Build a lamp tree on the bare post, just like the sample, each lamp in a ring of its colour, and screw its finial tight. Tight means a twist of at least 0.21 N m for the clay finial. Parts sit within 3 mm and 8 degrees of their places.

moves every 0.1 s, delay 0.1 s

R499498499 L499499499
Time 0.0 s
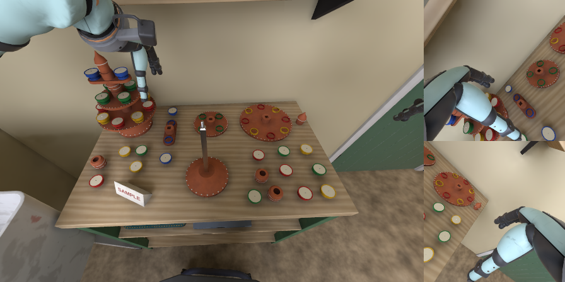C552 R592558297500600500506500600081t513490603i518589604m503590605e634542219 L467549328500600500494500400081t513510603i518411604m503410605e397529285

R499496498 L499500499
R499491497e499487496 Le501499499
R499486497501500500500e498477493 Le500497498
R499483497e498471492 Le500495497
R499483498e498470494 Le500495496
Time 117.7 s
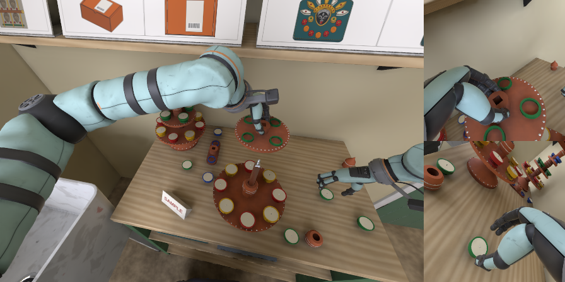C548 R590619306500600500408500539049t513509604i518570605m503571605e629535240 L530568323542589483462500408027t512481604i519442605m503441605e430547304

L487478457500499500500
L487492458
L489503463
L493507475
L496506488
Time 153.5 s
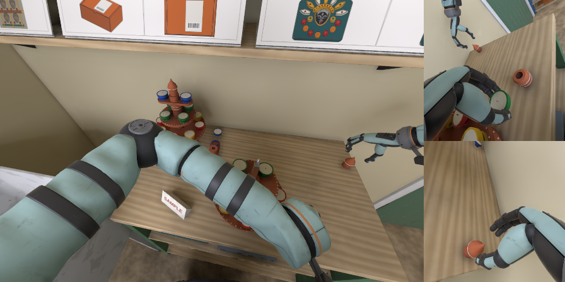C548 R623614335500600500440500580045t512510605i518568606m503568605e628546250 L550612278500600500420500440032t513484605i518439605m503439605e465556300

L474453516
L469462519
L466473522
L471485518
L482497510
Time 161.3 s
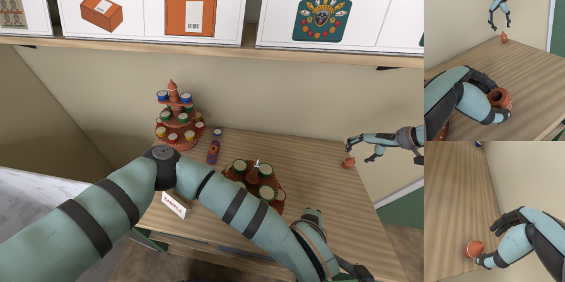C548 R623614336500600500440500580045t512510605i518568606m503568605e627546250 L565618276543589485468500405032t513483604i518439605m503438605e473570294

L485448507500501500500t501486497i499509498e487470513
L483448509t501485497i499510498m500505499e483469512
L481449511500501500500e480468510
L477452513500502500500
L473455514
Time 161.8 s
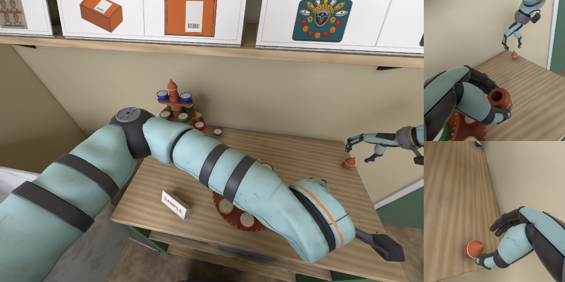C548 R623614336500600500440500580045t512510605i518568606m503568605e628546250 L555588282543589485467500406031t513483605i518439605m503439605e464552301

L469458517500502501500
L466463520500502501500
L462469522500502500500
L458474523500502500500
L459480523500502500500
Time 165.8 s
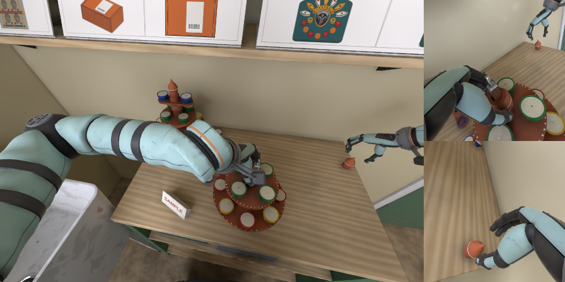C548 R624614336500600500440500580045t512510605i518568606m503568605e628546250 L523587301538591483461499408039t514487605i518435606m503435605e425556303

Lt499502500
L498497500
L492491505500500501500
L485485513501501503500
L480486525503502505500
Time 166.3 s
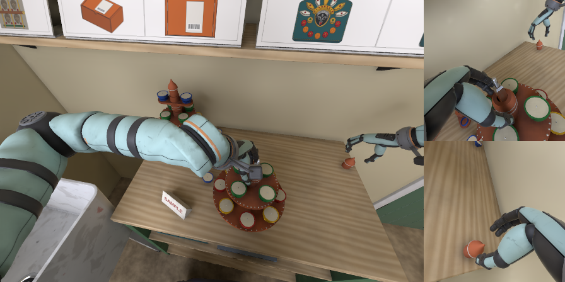C548 R624614336500600500440500580045t512510605i518568606m503568605e628546250 L521585303537592483460499408048t513491605i518431606m503430605e423555303

L477492536503502507500
L478499542504502508500
L481505544505502509500e496504499
L484512543505502510500e501509500
L485519541505502510500
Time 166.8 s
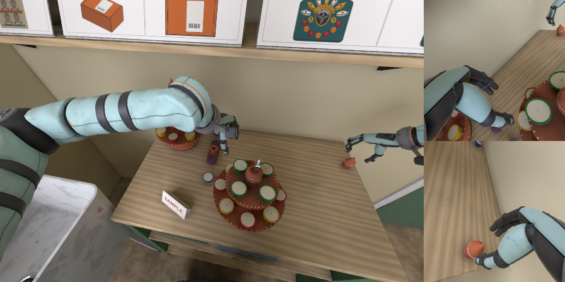C548 R624614335500600500440500580045t512510605i518568606m503568605e628546250 L510584325522597488456499410048t513491605i518431606m503430605e416551301

L486525538505501509500
L486530535505501508500
L488535531505501507500
L490539526504501506500
L492539522504501504500
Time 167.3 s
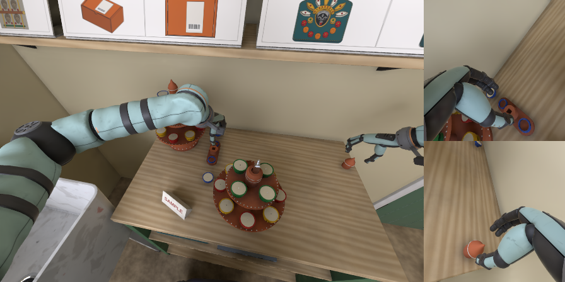C548 R624614335500600500440500580045t512510605i518568606m503568605e628546250 L503599344507600495454498411048t513491605i518431606m503430605e418559301

L493538517504501504500
L495532511503501503500
L497522506502500502500
L498510502
L500503499501500500500
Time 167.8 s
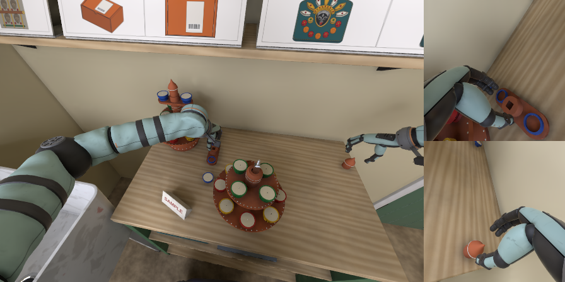C548 R624614335500600500440500580045t512510605i518568606m503568605e628546250 L500618353500600499453499412048t513491605i518431606m503430605e421569300

hold
hold
L499509499t500498500i500502500m500503500
L499518499i500501500m500501500
L499518499t500493499i500504499m500503499
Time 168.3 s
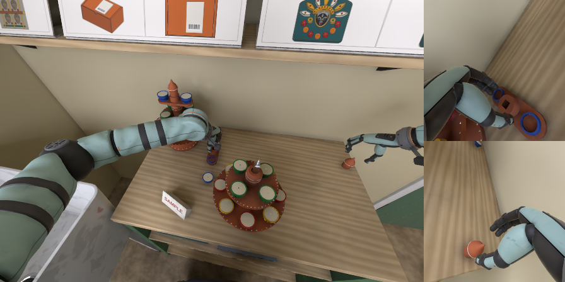C548 R624614336500600500440500580045t512510605i518568606m503568605e628546250 L500621353500600500453500412047t513491605i518431606m503431605e422571299

L499513499t500501500i500501500m500501500
L499506499t500496500i500504500m500503500
Lt500501500i500500501m500500501
hold
Li500499500m500499500
Lt500497500i500504500m500504500
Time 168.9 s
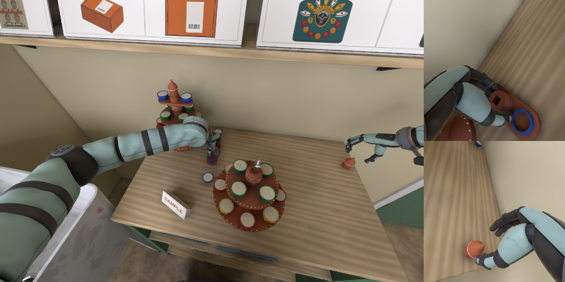C548 R624614335500600500440500580045t512510605i518568606m503568605e628546250 L500627353500600500453500412042t513488605i518434606m503434606e423574298

Lt500491500i500506500m500506500
Lt500490500i500506500
Lt500495500i500507500m500506500
Lt500499499i500504499m500502499
Lt500494498i500507498m500503498
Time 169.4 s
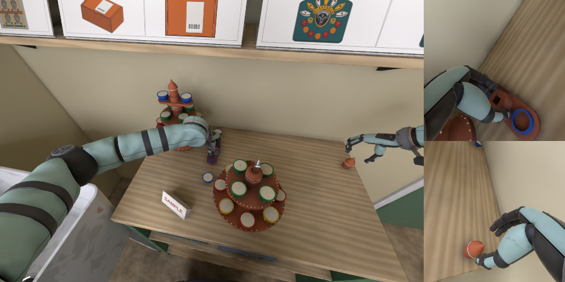C548 R624614335500600500440500580045t512510605i518568606m503568605e628546250 L500627353500600500453500412030t513482605i518439606m503439606e423574298

Lt501487497i499508498m500503499
Lt501485497i499509498m500503499
L500496498500501500500
L501489495500505500500i500510498m500504499
L503480491500510500500
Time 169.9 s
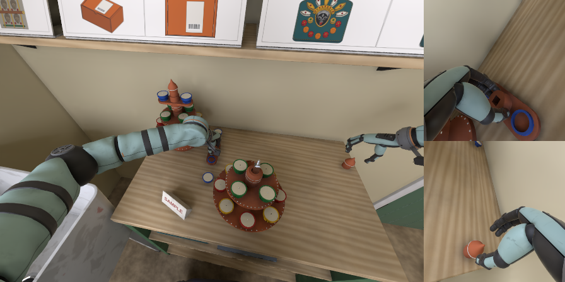C548 R624614335500600500440500580045t512510605i518568606m503568605e628546250 L500627353500600500452500412028t513481604i518441605m503440605e423574298

L506472485500514500500
L508466479500517500500
L508459477500519500500
L506453477500519500500
L504450477499518500500
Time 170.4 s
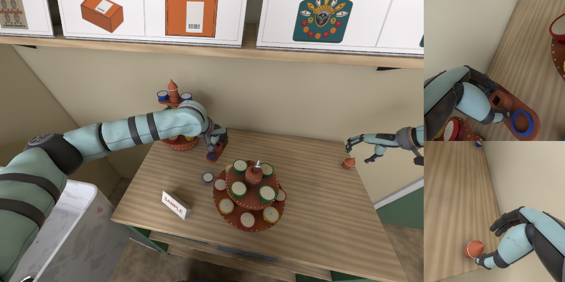C548 R624614335500600500440500580045t512510605i518568606m503568605e628546250 L504609344500600501428500431028t512481604i518441606m503441605e418566299

L503449477499517500500
L504450477499518500500
L506453476499519500500
L508457476499519500500
L509460477499519500500
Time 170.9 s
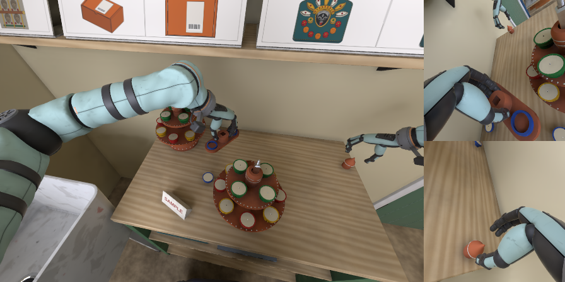C548 R624614335500600500440500580045t512510605i518568606m503568605e628546250 L507583331500600501409500460028t512481604i518441606m503441605e416552301

L510464479499519500500
L511467480500519500500
L511472479500519499500
L511477478499519499500
L512482477499518500500
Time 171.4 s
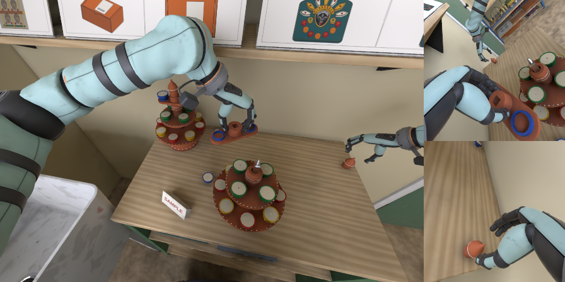C548 R624614335500600500440500580045t512510605i518568606m503568605e628546250 L513566320500600501400500495028t512481604i518441606m503441605e421544302

L512487475500518500500
L513492472500519500500t502486497
L513496472500519500500
L512500474500518500500
L510503477499517500500
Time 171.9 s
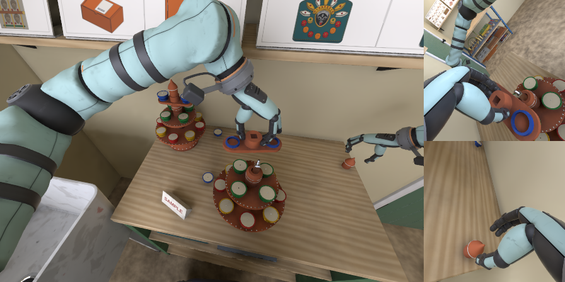C548 R624614335500600500440500580045t512510605i518568606m503568605e628546250 L521562306500600501405500530028t513481604i518441606m503441605e431542304

L506504485499514500500
L502504493500509500500
L500502497500504500500
hold
hold
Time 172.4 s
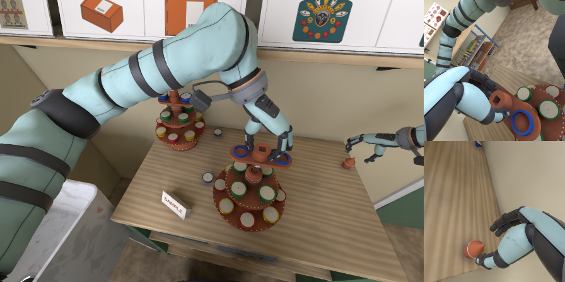C548 R624614335500600500440500580045t512510605i518568606m503568605e628546250 L524565301500600500412500547028t513481604i518441606m503441605e436545305

hold
L499504499500497499500
L499510499500494499500
L499511499
L499510498500499500500
L499510498
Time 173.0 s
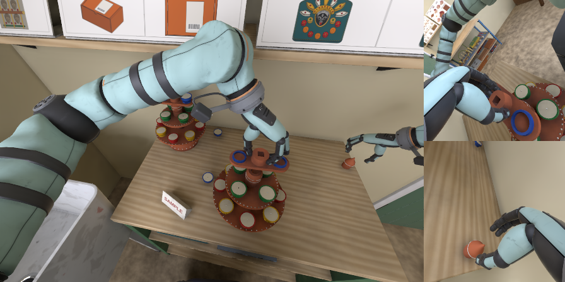C548 R624614335500600500440500580045t512510605i518568606m503568605e628546250 L524569301500600500409500542028t513481604i518441606m503441605e435547305

L499509499
L499508499
L499508499
hold
hold
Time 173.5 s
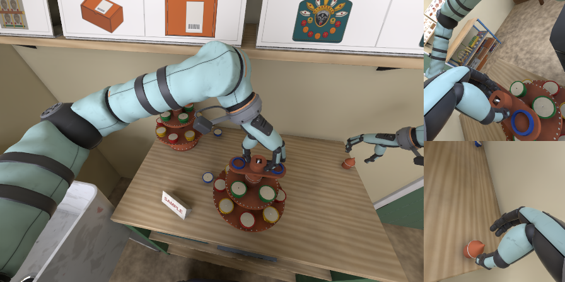C548 R624614335500600500440500580045t512510605i518568606m503568605e628546250 L524575301500600500409500542028t513481604i518441606m503441605e435552304

hold
L498504499500499500500
L498508499500498500500
L499505499500498500500
L499501499
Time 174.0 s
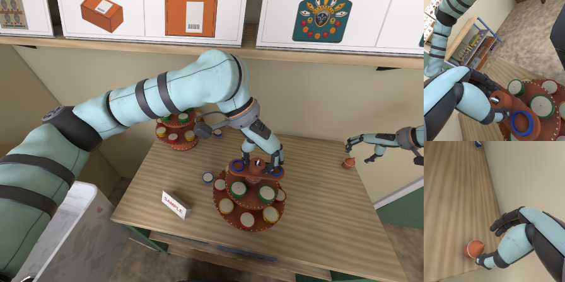C548 R624614335500600500440500580045t512510605i518568606m503568605e628546250 L524577301500600500409500541028t513481604i518441606m503441605e434553304

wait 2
Lt502490498i499508498m501503500
Lt501496500i500503500m500501500
Lt500501500i500499500m500499500
Lt500501500i500499500
Lt500502500i500498500m500498500
Lt500502500i500498500m500497500
Lt500505500i500494500m500494500
Lt500508500i500491500m500492500
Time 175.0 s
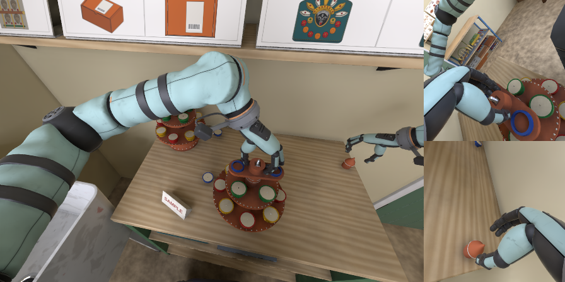C548 R624614336500600500440500580045t512510605i518568606m503568605e628546250 L524578301500600500408500540034t513484605i518438606m503437605e434554304

hold
Lt500506500
Lt500502500m500498500
hold
L499498499m501499500
L499495500500497500500
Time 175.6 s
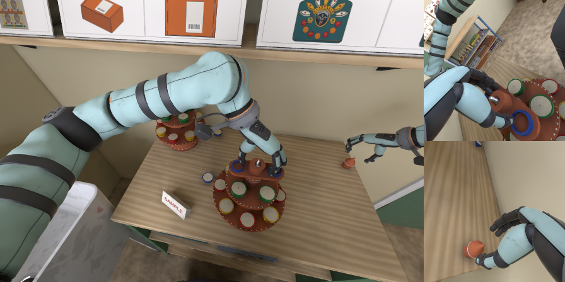C548 R624614336500600500440500580045t512510605i518568606m503568605e628546250 L524578301500600500408500540049t512492605i518430606m503430605e434554304

L499492503500495500500
L498494506501493500500
L498497510501492499500
L496502518501488499500
L494506527501483499500
